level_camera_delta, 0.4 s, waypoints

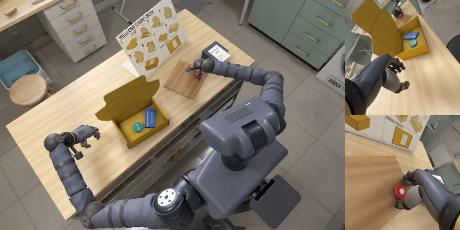R 135 1140 833, 0 100 0, -20 0 98, 65, tips 15 7 125, 21 87 125, 4 87 126, -12 87 121, -27 89 109. L -390 1041 371, 0 100 0, -59 0 -81, 37, tips 15 -21 124, 21 -73 125, 4 -73 125, -13 -73 122, -27 -75 110. Base. Camera 2025, -1 90 44, 100 1 0

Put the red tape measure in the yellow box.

R500500500500500500465t500514500i500485500m500484500r500485500l499484500 L500500500500500500501t500501500i500500500m500500500r500500500l500500500 B500500500
